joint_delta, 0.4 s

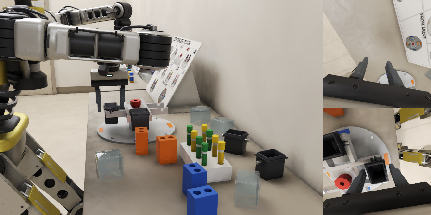R joints 84 7 -92 118 -97 91 21, 260 38 82, 0 0 -100, -100 0 0, 60. L joints 116 82 -105 125 -81 96 -82, 329 333 171, 0 0 -100, 82 -57 0, 46. Torso joints 329. Base. Camera 225 -960 367, 19 94 -28, 98 -20 0

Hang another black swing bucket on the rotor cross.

R507500510502511506501496 B500500500
